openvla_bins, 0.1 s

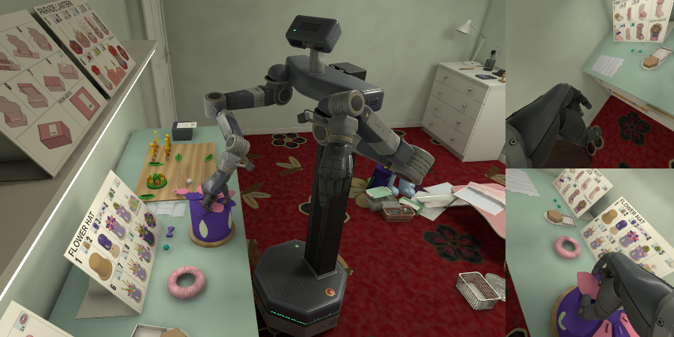R -128 144 1189, 1 90 43, -75 28 -59, 26, tips 16 18 107, 16 74 108, 6 45 65, -10 42 57, -22 42 52. L 185 69 861, -1 85 53, 31 -50 81, 26, tips 15 -18 125, 15 -75 126, 6 -44 74, -10 -40 66, -22 -39 60. Base. Camera 1730, 0 -85 -53

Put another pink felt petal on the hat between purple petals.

128 129 129 128 128 128 30 128 128 128 128 128 128 128 128 128 128 128 128 128 128 128 128 128 128 128 128 128 70 128 128 128 128 128 128 128 128 128 128 128 128 128 128 128 128 128 128
